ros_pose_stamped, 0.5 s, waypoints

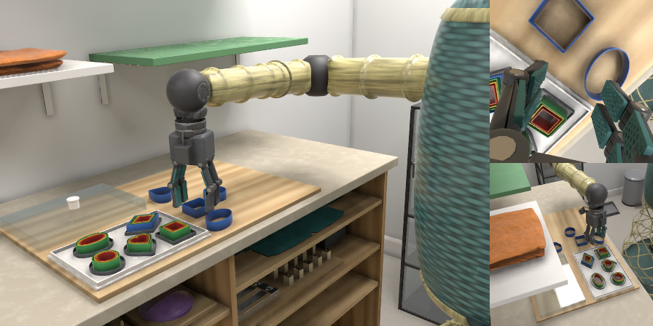R 636 56 77, 1 0 -100, -99 -17 -1, 63. Camera 47 834 469, 49 -82 -31, -86 -50 -4
pose: {position: {x: 0.6358, y: 0.0565, z: 0.0768}, orientation: {x: -0.764, y: 0.645, z: -0.003, w: 0.002}}
gripper: {position: 0.0627}

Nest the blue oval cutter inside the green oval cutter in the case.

pose: {position: {x: 0.5980, y: 0.0286, z: 0.0641}, orientation: {x: -0.737, y: 0.676, z: 0.001, w: 0.000}}
